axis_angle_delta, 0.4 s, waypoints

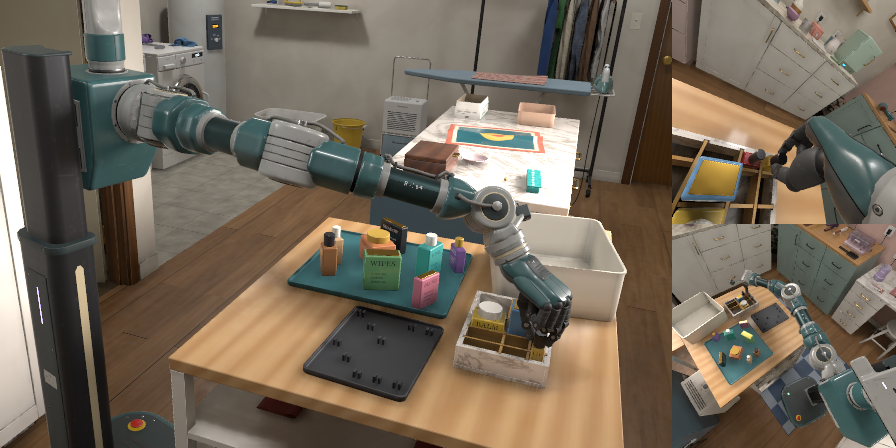R 195 -898 87, -1 -4 -100, -4 -100 4, 5, tips 17 33 124, 17 61 125, 7 45 63, -10 43 56, -22 42 51. Base. Camera -724 -1141 618, 76 54 -37, 59 -80 4

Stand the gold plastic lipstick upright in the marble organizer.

position: 0.0 0.0 -1.0; gripper: 0.0; thumb: 0.1 1.7 -0.6; index: 0.2 -1.7 -0.6; middle: 0.0 -0.1 0.0; ring: 0.0 -0.1 0.0; little: 0.1 -0.1 0.1
base: 0.0 0.0 0.0
